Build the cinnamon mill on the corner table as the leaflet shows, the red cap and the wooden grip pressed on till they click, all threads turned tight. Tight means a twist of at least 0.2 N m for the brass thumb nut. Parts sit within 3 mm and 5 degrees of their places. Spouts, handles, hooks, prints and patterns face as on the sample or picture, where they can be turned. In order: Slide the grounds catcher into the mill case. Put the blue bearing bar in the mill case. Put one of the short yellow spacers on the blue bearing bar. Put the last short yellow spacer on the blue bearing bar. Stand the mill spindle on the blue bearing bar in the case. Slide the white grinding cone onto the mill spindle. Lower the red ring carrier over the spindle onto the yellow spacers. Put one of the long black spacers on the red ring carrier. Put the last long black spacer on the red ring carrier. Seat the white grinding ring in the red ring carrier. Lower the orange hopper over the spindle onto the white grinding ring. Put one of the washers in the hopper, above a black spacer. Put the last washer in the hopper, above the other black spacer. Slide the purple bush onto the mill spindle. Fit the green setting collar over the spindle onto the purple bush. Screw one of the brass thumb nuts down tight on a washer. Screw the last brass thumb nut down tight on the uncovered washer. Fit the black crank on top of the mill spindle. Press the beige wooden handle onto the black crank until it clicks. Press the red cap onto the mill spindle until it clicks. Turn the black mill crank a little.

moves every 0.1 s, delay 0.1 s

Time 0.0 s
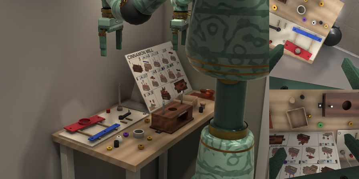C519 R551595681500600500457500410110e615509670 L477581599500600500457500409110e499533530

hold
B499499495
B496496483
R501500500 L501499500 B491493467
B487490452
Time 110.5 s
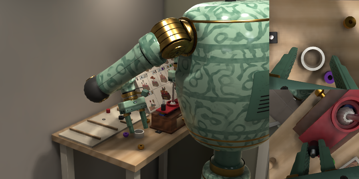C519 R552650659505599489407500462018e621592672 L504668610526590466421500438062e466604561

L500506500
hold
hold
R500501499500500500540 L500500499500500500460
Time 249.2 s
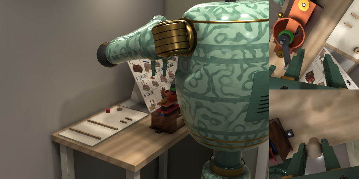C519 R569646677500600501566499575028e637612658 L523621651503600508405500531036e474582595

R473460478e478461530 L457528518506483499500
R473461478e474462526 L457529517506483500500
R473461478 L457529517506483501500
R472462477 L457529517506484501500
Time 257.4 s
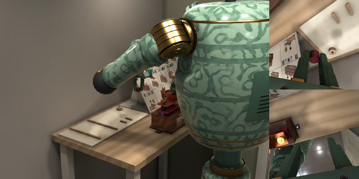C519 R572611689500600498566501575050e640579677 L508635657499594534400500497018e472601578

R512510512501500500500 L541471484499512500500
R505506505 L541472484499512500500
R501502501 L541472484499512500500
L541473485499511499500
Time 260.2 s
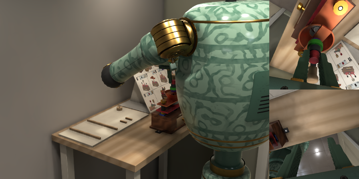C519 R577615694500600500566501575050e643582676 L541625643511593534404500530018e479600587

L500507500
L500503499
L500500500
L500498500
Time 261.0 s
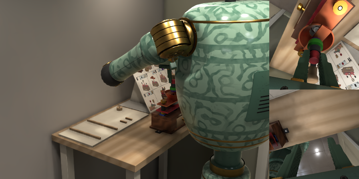C519 R577615694500600499566501575050e643582676 L541625644510594533404500529018e478599588

L500501499
L500502499
L500502499
hold
hold
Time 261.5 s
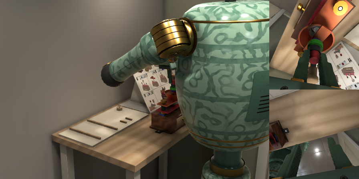C519 R577615694500600499566501575050e643582676 L541625643510594533404500529018e479599588

hold
L500501499499500501518
hold
hold
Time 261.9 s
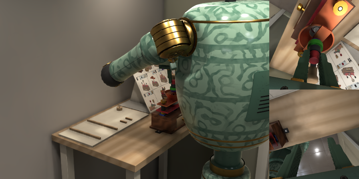C519 R577615694500600499566501575050e643582676 L541625643510594533404500529020e479599588

hold
L500500500499500500500
L500500500497499501500
L500502499493497502500
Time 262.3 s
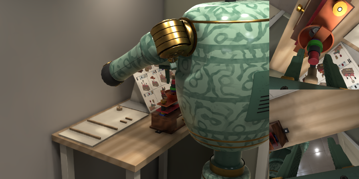C519 R577615694500600499566501575050e643582676 L541626643509594531404500529036e479599588

L500504499489496503500
L500504500486495503500
L499504499485495503500
L500503499485495503500
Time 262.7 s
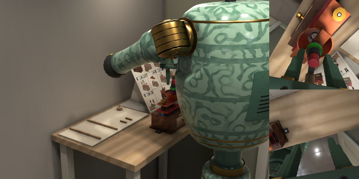C519 R577615694500600499566501575050e643582676 L541627643503599515403500523036e480593595

L500503499486494503500
L500502499488495502500
L500501499492497501500e507495507
L500501499496499501500
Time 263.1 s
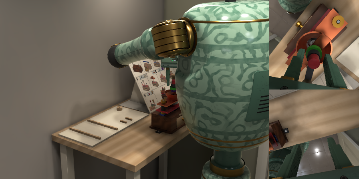C519 R577615694500600499566501575050e643582676 L541629643499600495401500515036e484585601

L501500499498500500500
hold
hold
hold
L500500499500500500464
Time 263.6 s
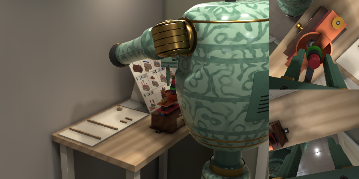C519 R577615694500600499566501575050e643582676 L541629643499600492401500515036e485585602

hold
hold
hold
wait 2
L500500499502500500500
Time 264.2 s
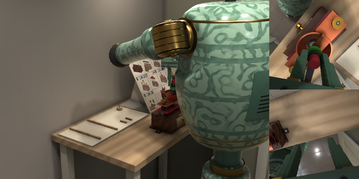C519 R577615694500600499566501575050e643582676 L541629643499600492401500515025e485585602

L499501499506501499500
L499501499507504499500
L500501499503509499500
L500501499500512500500
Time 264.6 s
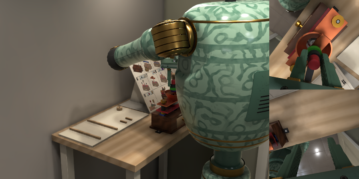C519 R577615694500600499566501575050e643582676 L541629643500600499402500522025e484588600

L500501499500513500500
L500501499500514500500
L500501499500515500500e504507499
L500501499500515500500
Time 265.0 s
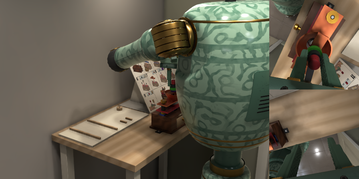C519 R577615694500600499566501575050e643582676 L541629643500600499408500539025e484588600

L500501499500514500500
L500501500500512501500
L500501500500510501500
L500501499500507500500
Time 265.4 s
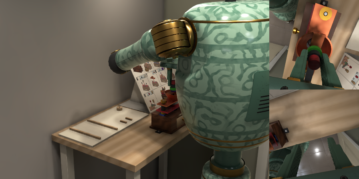C519 R577615694500600499566501575050e643582676 L541629643500600500417500556025e485590599

L500501499500504500500
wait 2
L500501500500500500540
L500501500500500500540
L500501500500500500540
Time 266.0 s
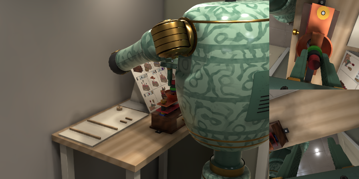C519 R577615694500600499566501575050e643582676 L541629643500600500421500561025e485591599

L500501499500500500540
L500501499500499500540
L500499500500499500516
L500499500
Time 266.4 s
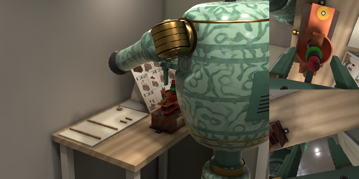C519 R577615694500600499566501575050e643582676 L541629643500600500420500560065e485591599

hold
hold
hold
L500496499
L500490499
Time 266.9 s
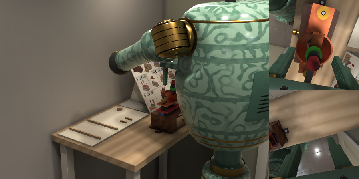C519 R577615694500600499566501575050e643582676 L541629643500600500420500560070e485591599

L498480499e497485506
L496468497e492474507
L491461492e485466504
L484461485e478466496
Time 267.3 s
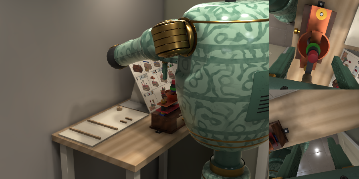C519 R577615694500600499566501575050e643582676 L540621642500600500420500560070e483584601

L479464480e475468490
L477468479e475471486
L480478483500500500500
L487490488
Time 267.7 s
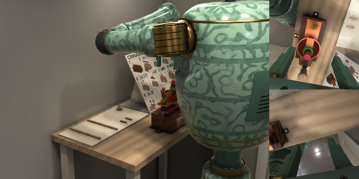C519 R577615694500600499566501575050e643582676 L531605635500600500420500560070e472570597

L493498493
hold
hold
L500500499
